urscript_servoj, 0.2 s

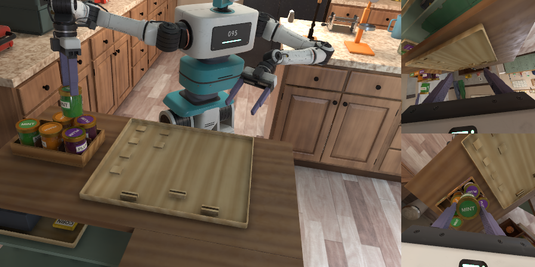R joints 77 134 -59 101 102 -101 63, 123 -650 1117, 12 -9 -99, 99 -2 12, 71. L joints 76 31 -86 128 43 -41 41, 385 -132 1045, 30 -83 -47, 94 34 0, 95. Torso joints 388. Base. Camera 1176 -938 1636, -66 52 -54, 58 81 8
servoj([1.3445, 2.3364, -1.0211, 1.7550, 1.7856, -1.7688, 1.0977]) # right
rq_move(114) # right
servoj([1.3240, 0.5376, -1.4998, 2.2257, 0.7448, -0.7153, 0.7188]) # left
rq_move(65) # left
set_torso([0.388])
set_base([0.000, 0.000, 0.0000])

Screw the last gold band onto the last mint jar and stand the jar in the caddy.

servoj([1.3383, 2.3358, -1.0201, 1.7195, 1.7844, -1.7801, 1.0651]) # right
rq_move(134) # right
servoj([1.3232, 0.5379, -1.4996, 2.2271, 0.7433, -0.7161, 0.7196]) # left
set_base([0.000, 0.000, -0.0001])
